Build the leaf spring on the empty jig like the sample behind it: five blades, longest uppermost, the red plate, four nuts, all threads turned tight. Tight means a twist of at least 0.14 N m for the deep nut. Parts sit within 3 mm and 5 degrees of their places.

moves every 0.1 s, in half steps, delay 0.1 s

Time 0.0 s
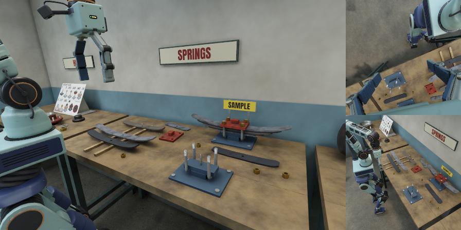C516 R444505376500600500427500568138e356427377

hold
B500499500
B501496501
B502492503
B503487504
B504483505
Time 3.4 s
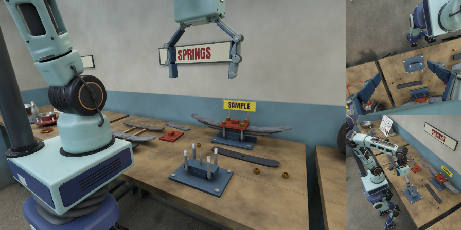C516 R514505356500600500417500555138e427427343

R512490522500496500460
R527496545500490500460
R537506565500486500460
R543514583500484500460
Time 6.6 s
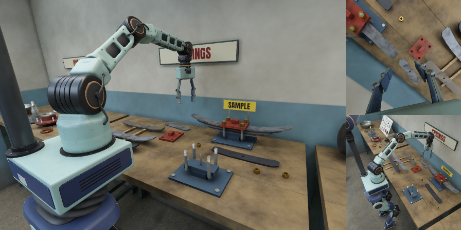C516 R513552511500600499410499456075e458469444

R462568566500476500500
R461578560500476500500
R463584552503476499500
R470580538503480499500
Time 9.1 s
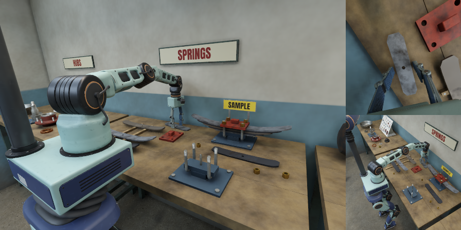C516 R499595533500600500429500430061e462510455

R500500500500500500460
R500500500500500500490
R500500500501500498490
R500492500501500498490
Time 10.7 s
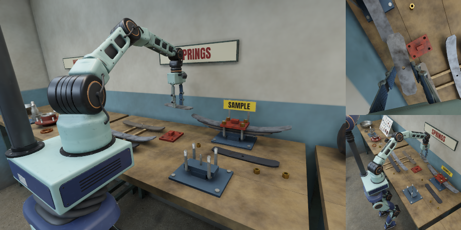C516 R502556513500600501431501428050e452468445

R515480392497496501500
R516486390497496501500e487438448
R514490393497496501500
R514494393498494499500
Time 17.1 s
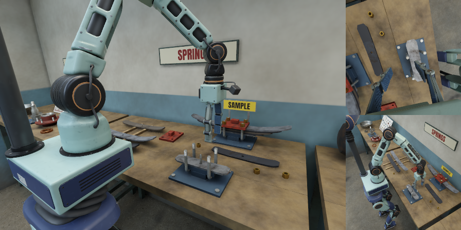C516 R535561406500600500444500417075e467436401

R589540554501502498500e569564545
R586548551501504498500e568568539
R582554550e566574534
R577562547e562576529
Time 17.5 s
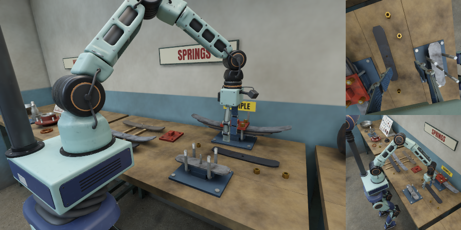C516 R554569417499600499442499418075e482450411

R566566538502502497500e555574522
R546558528e540560515
R524544515
R510526506
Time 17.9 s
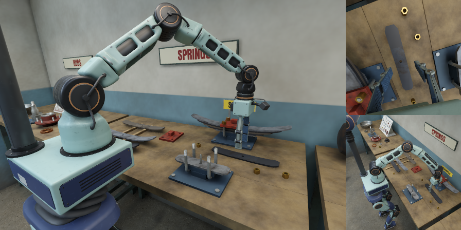C516 R568582426499600499442499419075e494466417

R503510499
hold
hold
R500500500500500500500
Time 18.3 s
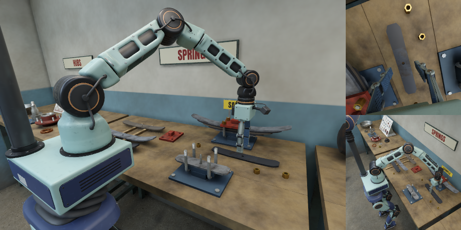C516 R569585427500600500441500419075e495468417

hold
hold
R503510499500500500488
R503522499
R501534498
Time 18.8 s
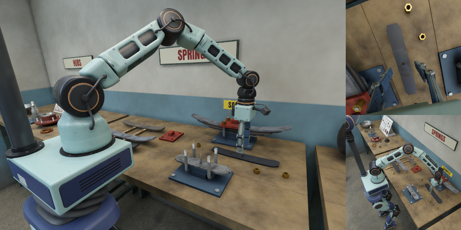C516 R569587427500600500441500419073e496469417

R500542500
R500538500
R500526500
R500512500
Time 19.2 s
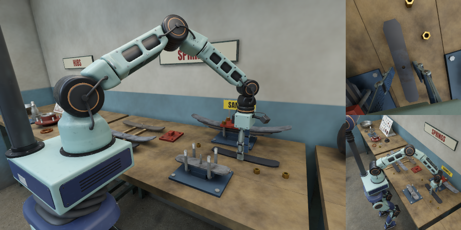C516 R569595427500600500441500419063e498473418

hold
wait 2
R500500500500500500460
R500500500500500500460
R500500500500500500460
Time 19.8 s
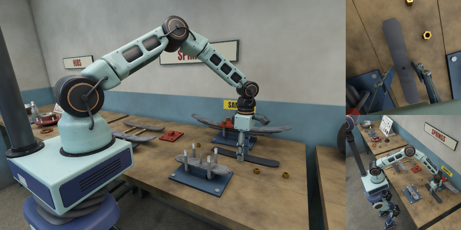C516 R569596427500600500441500419063e499474418

R500500500500500500460
R500500500500500500490
R500500500500500500490
R500494500500500500490
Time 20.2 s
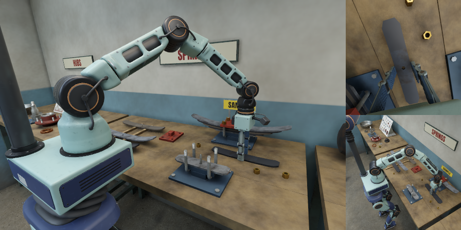C516 R569596427500600500441500419050e499474418

R500484500
R498460499
R496432495
R485416491e466446493
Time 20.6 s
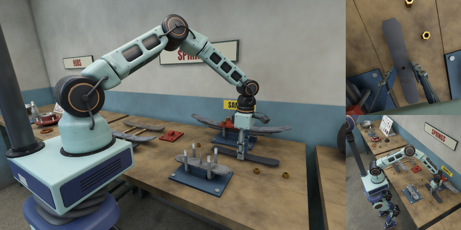C516 R569593427500600500441500419050e498472417

R471406482e456434492
R453412473500498500500
R440424463
R427438458499498502500
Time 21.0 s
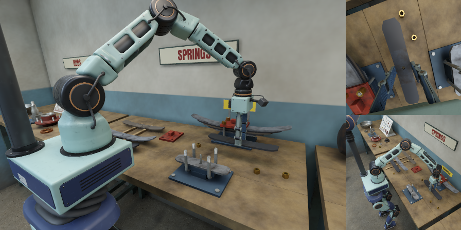C516 R563575423501600500442501419050e488458415

R422450455
R419460453499498502500
R415468450
R416476449501498503500e443454463
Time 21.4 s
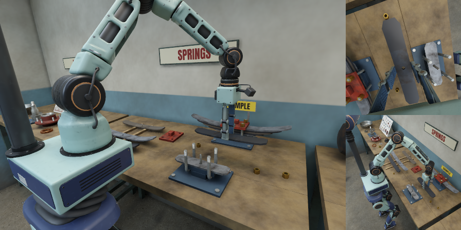C516 R546564413501600500443501418050e475442407

R415486448
R417494452499498502500
R427500458
R444506468499498502500
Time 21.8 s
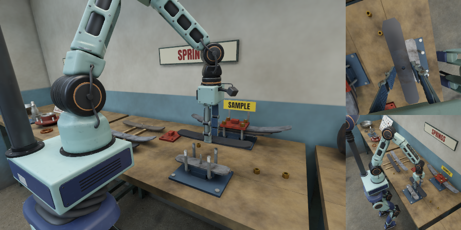C516 R530561403501600501444501417050e462433397

R468510480
R485510491
hold
hold
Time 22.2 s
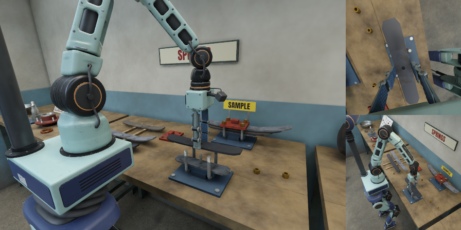C516 R519564397500600500445500417050e459430393

R500494500
hold
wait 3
R499502497
R499510497
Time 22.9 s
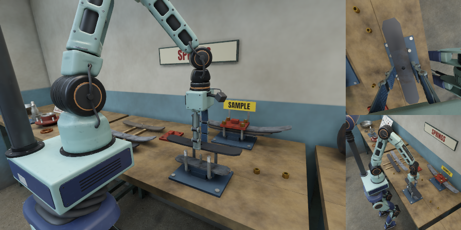C516 R519564397500600500445500417050e459430394

R499516497
R498520499
R500528500
R498536499
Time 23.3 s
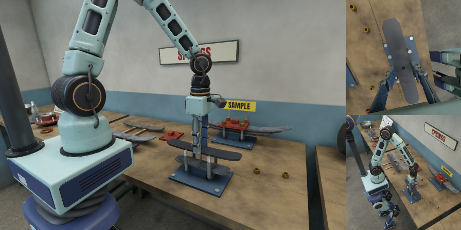C516 R519569397500600500445500417050e462432395

R500540500
R498538499
R498532499
R498522499
